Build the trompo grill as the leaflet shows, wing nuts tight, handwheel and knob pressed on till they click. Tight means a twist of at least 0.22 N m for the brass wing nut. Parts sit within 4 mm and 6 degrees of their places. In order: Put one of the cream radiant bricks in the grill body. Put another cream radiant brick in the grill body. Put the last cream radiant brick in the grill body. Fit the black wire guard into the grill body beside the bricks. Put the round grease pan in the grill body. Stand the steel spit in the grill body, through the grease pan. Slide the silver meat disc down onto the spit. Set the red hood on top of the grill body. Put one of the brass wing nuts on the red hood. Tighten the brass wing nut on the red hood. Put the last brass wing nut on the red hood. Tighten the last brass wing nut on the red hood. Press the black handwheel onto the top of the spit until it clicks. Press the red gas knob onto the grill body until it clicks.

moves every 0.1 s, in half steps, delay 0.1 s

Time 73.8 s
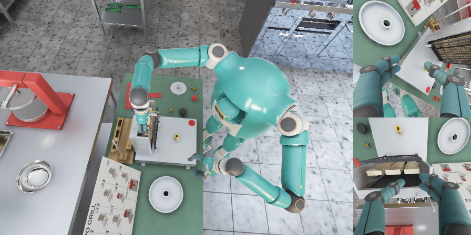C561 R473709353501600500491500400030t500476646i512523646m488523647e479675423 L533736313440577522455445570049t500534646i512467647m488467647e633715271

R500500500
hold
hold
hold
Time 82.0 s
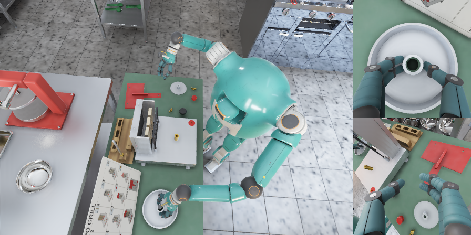C561 R491739456466576445445532577030t500476645i512523646m488523647e575727507 L494784269455587479458501591037t500531645i512475647m488478647e593718285

Lm500502499
Lt500485496i500512497m500513496
Lt500469488i500524491m500524490
Lt500460480i500531486m500532485
Li500529487m500532485
Li500529487m500533485
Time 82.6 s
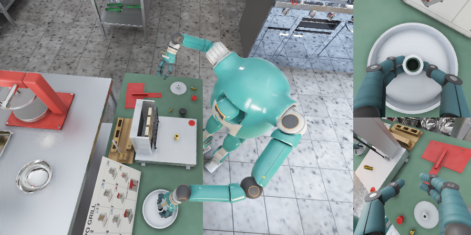C561 R491739456466576445445532577030t500476645i512523646m488523647e575727507 L494785269455587479458500591030t500527644i512479646m488479646e593718285

L500500500t500467485i500525490m500530488
Lt500469487i500523491m500528489
L500498500501502502500t500464482i500528488m500532486
L498482501501512502500t500462481i500529487m500533485
L496466505500524500500t500464483i500528488m500532486
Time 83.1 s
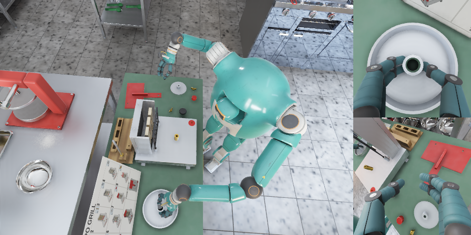C561 R491739456466576445445532577030t500476645i512523646m488523647e575727507 L494785269455587480459500591030t500527644i512479646m488479646e594718284

L495460509500536500500
R501500502 L497468515503548500500t500462481i500529487m500533485
L496474518501552502500
L495474519500550500500
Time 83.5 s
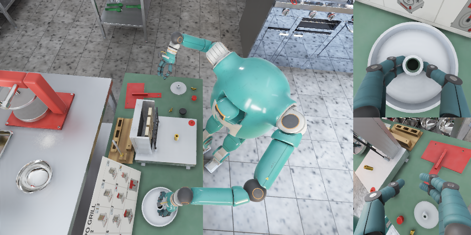C561 R491738456466576445445532577030t500476645i512523646m488523647e575727507 L493777272451587494488500599030t500527644i512479646m488479646e596714280

L495478519500542500500
L494482515500532500500
L499492508500518500500
hold
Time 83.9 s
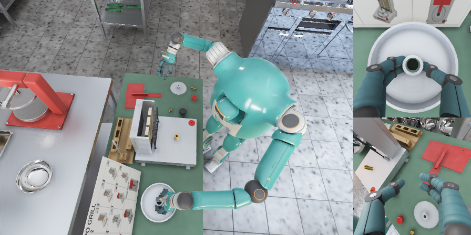C561 R491738456466576445445532577030t500476645i512523646m488523647e575727507 L492773276451587508516500599030t500527644i512479646m488479646e594711280

R500500500
hold
B500500501
B498499508
B494498520
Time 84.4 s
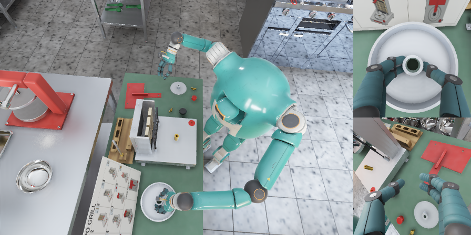C561 R491738455466576445445532577030t500476645i512523646m488523647e574727507 L493773276451587508517500599030t500527644i512479646m488479646e595711280

B490496535
B486494548
B484493559
B482492567
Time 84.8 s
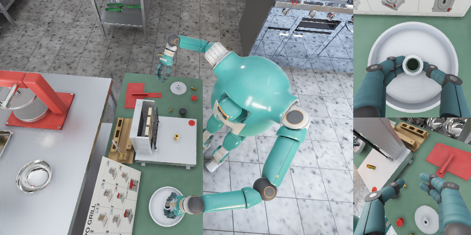C561 R487738446473576441436532570030t500476645i512523646m488523647e562727508 L510773268450587502505500600030t500527644i512479646m488479646e614711285

B481492571
B480491572
B481491570
B482492565
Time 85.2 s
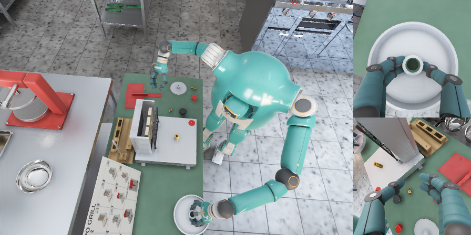C561 R483738429486576437423532555030t500476646i512523646m488523647e543727505 L544773259451587492483500599030t500527644i512479646m488479646e642711298

B484494558
B488495547
B491496534
B495498519
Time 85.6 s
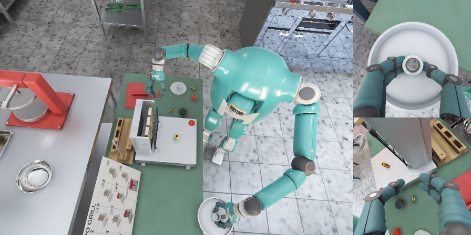C561 R483738415497576435415532542030t500476645i512523646m488523647e531727500 L570773257453587484468500595030t500527644i512479646m488479646e659711311

hold
hold
L487490523500502500500 B500500500
L472478552500504500500
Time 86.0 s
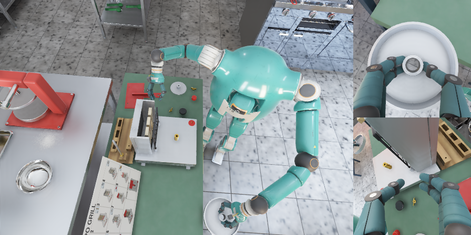C561 R483738413498576435414532540030t500476645i512523646m488523647e530727499 L573773258453587483466500594030t500527644i512479646m488479646e660711311

L459468575500506500500
L450466586500508500500
L446466594500510500500
L446466597500512500500
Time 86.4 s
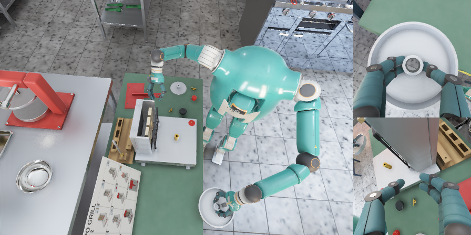C561 R483738413498576435414532540030t500476645i512523646m488523647e530727499 L563767274452587485470501596030t500527644i512479646m488479646e660710311

L444466598501512502500
L446468600503512500500
L447470599502514499500
L446472600500516500500
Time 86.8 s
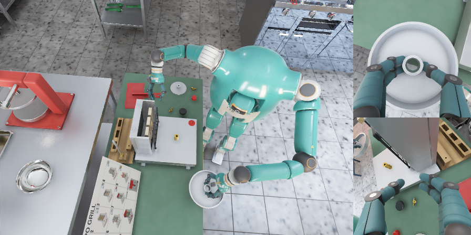C561 R483738413498576435414532540030t500476645i512523646m488523647e530727499 L551760296451587490479500598030t500527644i512479646m488479646e653709311

L446476600500516500500
L444476598500518500500
L443478600501520502500e438502518
L443478600501520502500e436502522
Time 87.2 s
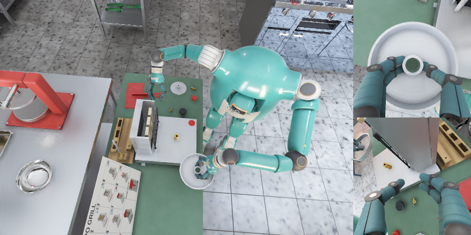C561 R483738413498576435414532540030t500476645i512523646m488523647e530727499 L539755317450587496492500600030t500527644i512479646m488479646e640709314

L444478598500520500500
L446480600500520500500
L447488601500520500500
L448494600500520500500
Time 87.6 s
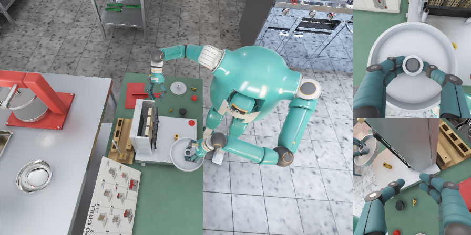C561 R483738413498576435414532540030t500476645i512523646m488523647e530727499 L526751339450587503507500600030t500527644i512479646m488479646e625708320

L454502594500520500500
L460512586501518502500
L473516566501514502500
L483516543500510500500
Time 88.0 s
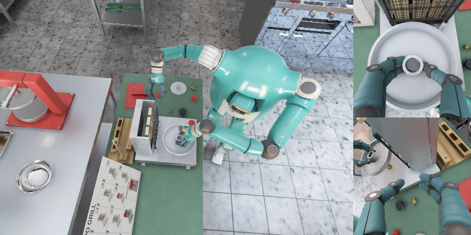C561 R483739413498576435414532540030t500476645i512523646m488523647e530727499 L516753359451587511521500598030t500527644i512479646m488479646e614708327

L491510522
hold
hold
hold
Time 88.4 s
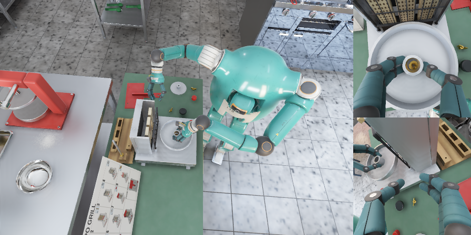C561 R483738413498576435414532540030t500476645i512523646m488523647e530727499 L514755363452587512524500597030t500527644i512479646m488479646e612709329

hold
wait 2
L502508503498500497500
L505516506494500495500
L503518508
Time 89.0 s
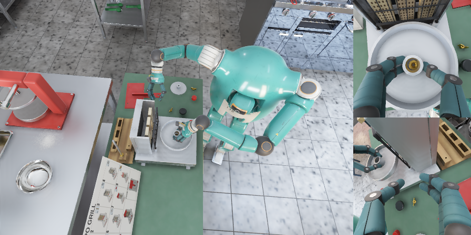C561 R483739413498576435414532540030t500476645i512523646m488523647e530727499 L515757364454588510524502597030t500527644i512479646m488479646e611709330

L502518503499500498500
L500522500
L500528500
L500534500e503522510
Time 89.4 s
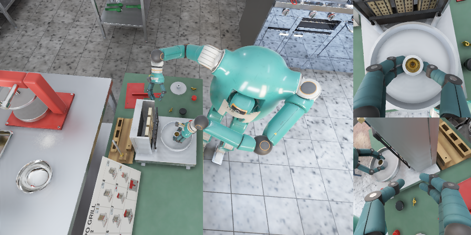C561 R483738413498576435414532540030t500476645i512523646m488523647e530727499 L515762364454588510524502597030t500527644i512479646m488479646e611711331

L501536502
L501530502
L500524500
L500512500
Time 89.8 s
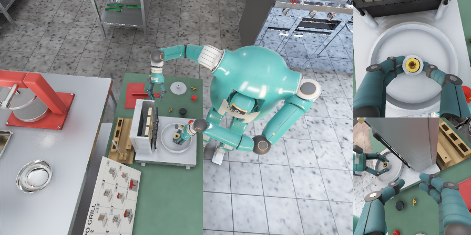C561 R483738413498576435414532540030t500476645i512523646m488523647e530727499 L515769364454588510524502597030t500527644i512479646m488479646e612715333

L500504500
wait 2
Lt500471488i500523491m500526489
Lt500490497i500508497m500509497
Lt500501500i500499500m500499500
Lt500502500i500498500m500498500
Lt500503500i500497500m500497500
Lt500503500i500496500m500496500
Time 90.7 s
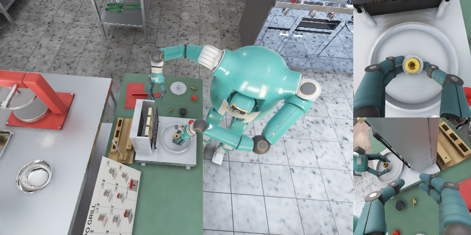C561 R483739413498576435414532540030t500476645i512523646m488523647e530727499 L515770365454588510524502597036t500530644i512477646m488476647e612715333

Lt500508501i500489500m500489500
Lt500507501m500491500
Lt500503501
hold
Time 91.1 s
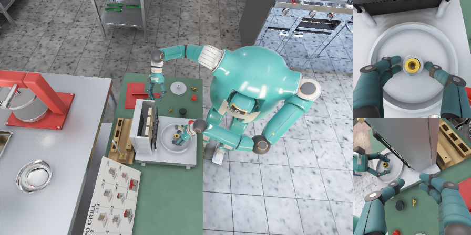C561 R483738413498576435414532540030t500476645i512523646m488523647e530727499 L515770364454588510524502597052t500536645i512467646m488467647e612715333

L502496499
L510478497
L521458494i500500501
L524454495
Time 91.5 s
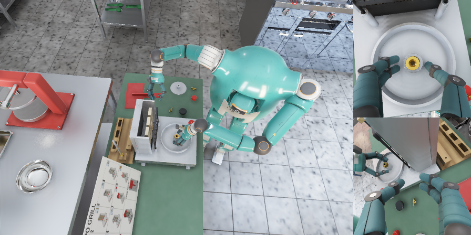C561 R483738413498576435414532540030t500476645i512523646m488523647e530727499 L517765364454588510524502597052t500535645i512466646m488466647e613713330

L520462497
L512478499
hold
hold
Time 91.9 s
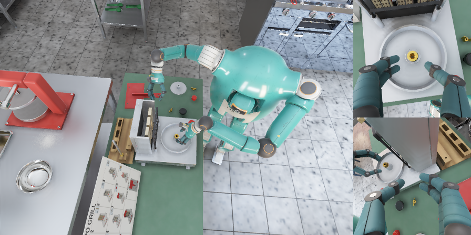C561 R483739413498576435414532540030t500476645i512523646m488523647e530727499 L520760363454588510524502597052t500535645i512466647m488466647e615711328

hold
R492472493500498500500t500502499i500499499m500497499 L518490481503488500500t500499500i500501500m500501500
R485440484500496500500t500507498i500495499m500494498 L540480460508476501500
R476416475498494501500t500503499i500498499m500497499 L556472439514466502500e569514462
R470402470498492501500t500507498i500495499m500495499 L566466429515460503500e581516461
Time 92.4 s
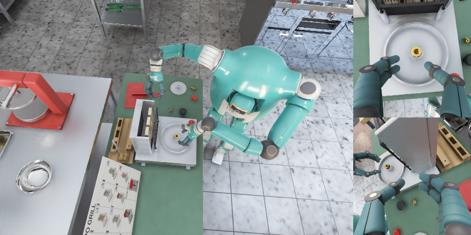C561 R480730410499576435413532538024t500479644i512521646m488519646e519722498 L526757358452588508512498599051t500535646i512466647m488467647e624712322

R462398464497490500500t500498501i500501501m500503501 L573462424518456504500
R457400457497490500500 L574462423519456505500
R451404449496490501500t500496502 L574462423519456505500
R446410443494490502500 L574462423519456505500
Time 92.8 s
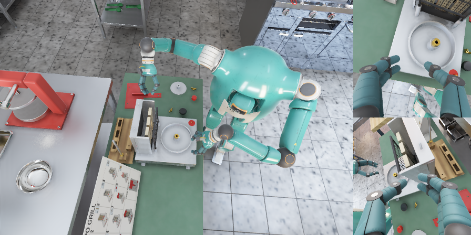C561 R472708402504575434411532531024t500479645i512521646m488520646e498707490 L542749341447585503480484597050t500534646i512467647m488467647e644714315

R440422435494490502500 L573462421519456505500
R434434427494488502500 L573462421520458507500
R431450420491488502500 L574462423522458506500
R430466412487488503500 L574462423523458507500
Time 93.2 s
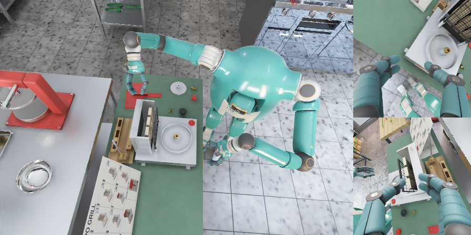C561 R459692386509572431408533522026t500478646i512521647m488521646e483692476 L558740324443582498452469582050t500534646i512467647m488467647e665714313

R428488409482488503500 L573462421522458509500e583498507
R426508408481488505500 L573464421522458509500
R429532411476488505500 L569466429522462509500
R433552416469488506500 L561468435519466508500
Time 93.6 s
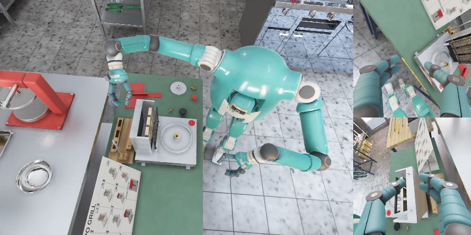C561 R443690366515564424406532509026t500478646i512521647m488521646e476685462 L575732307439579493432453557050t500534646i512467647m488467647e682712315

R440576428462488509500 L547476449515474506500
R449594441459490512500 L532482466512482506500
R465610454455490514500 L517490482505490504500
R479616466455492517500
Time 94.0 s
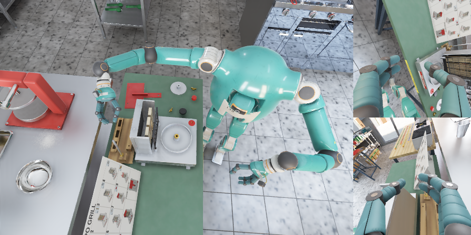C561 R431706352518542411404526492026t500478646i512521647m488521646e476705450 L584727298436577490427444538050t500534646i512467647m488467647e689710317

R494622479455496517500
R505620491458498517500
R515616496462500516500
R520602497468500514500
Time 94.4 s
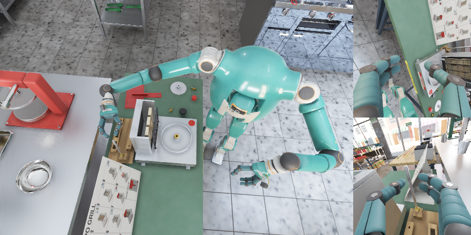C561 R431732348519515403402510483026t500478646i512521647m488521646e486728441 L584727298436576489426444538050t500534646i512467647m488467647e689710317

R520580497476500511500
R514554499485502509500
R507528500492502506500
R503508500
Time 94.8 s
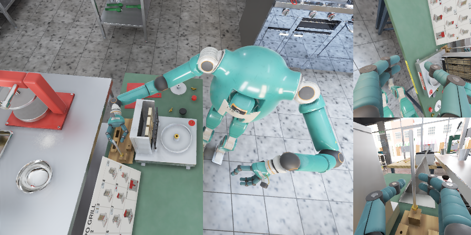C561 R435748348518500402402500482026t500478646i512521647m488521646e492736436 L584727298437577489426444538050t500534646i512467647m488467647e689710317

hold
hold
hold
R497508487t500501500
R495516471t500506498i500496499m500496499
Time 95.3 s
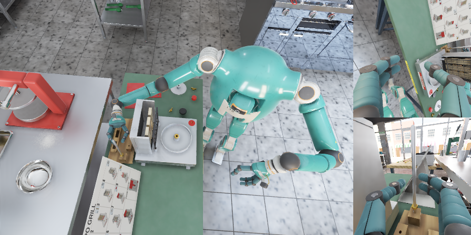C561 R435748347518500402402500482026t500478646i512521647m488521646e492736435 L584727298436577489426444538050t500534646i512467647m488467647e689710317

R499512463t500502500i500498500m500498500
R503504465t500507498i500494499m500495499
R504500479t500499501i500500501m500500501
hold
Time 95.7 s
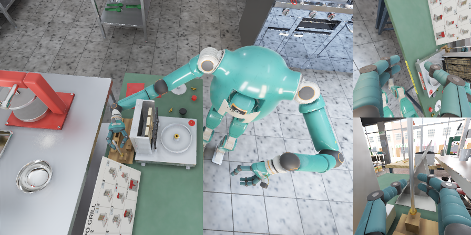C561 R435750340518500402402500482018t500482645i512518646m488518646e491735429 L584727298437577489426444538050t500534646i512467647m488467647e689710317

hold
Ri500501500
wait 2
Rt500505500i500494500m500494500
hold
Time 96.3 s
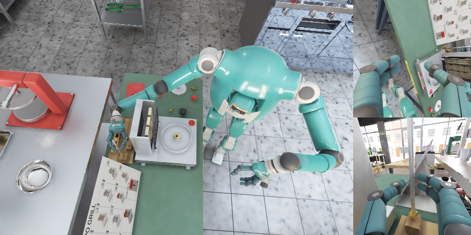C561 R436750340518500402402500482020t500481646i512518647m488519647e491735429 L584727298436576489426444538050t500534646i512467647m488467647e689710317

Rt500506500m500494500
Rt500505500i500494500m500494500
Rt500505500i500494500m500494500
Rt500505500i500494500m500494500
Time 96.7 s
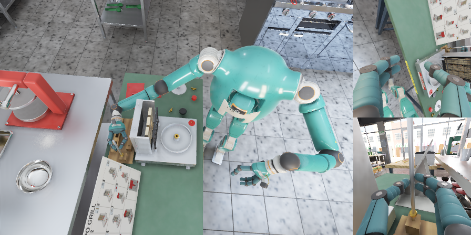C561 R436750340518500402402500482007t500487646i512512647m488512647e491735429 L584727298437577489426444538050t500534646i512467647m488467647e689710317

Rt500501499i500499499m500493499
Rt500508496i500494497m500494497
Rt500516492i500488494m500489494
Rt500522489i500484493m500485492
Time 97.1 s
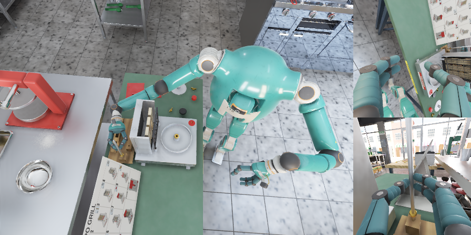C561 R436750340518500402402500482000t500491644i512508646m488508646e491735429 L584727298437577489426444538050t500534646i512467647m488467647e689710317

Rt500516492i500487494
Rt500507497i500494498m500493497
Rt500501499i500498499m500498499
Rt500499501i500499500m500499500
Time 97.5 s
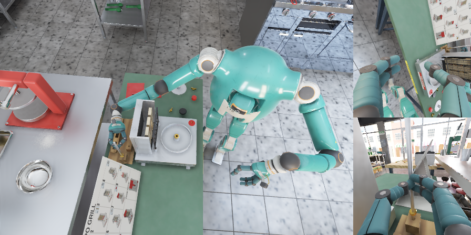C561 R435750340518500402402500482000t500497642i512504644m488504644e491735429 L584727298437577489426444538050t500534646i512467647m488467647e689710317

Rt500501500m500498500
Rt500502499i500497499m500497499
Rt500501500i500499500m500498500
Rt500493502i500506501m500506501
Rt500484503i500514502m500514502
Rt500482503i500517501m500517501
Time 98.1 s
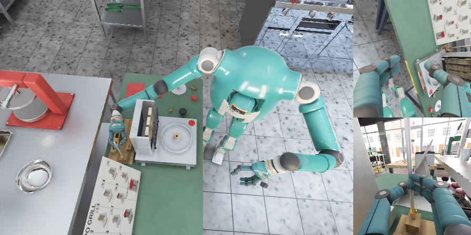C561 R436750340518500402402500482000t500494643i512506645m488506645e491735429 L584727298437577489426444538050t500534646i512467647m488467647e689710317

Rt500486502i500513501
hold
hold
hold
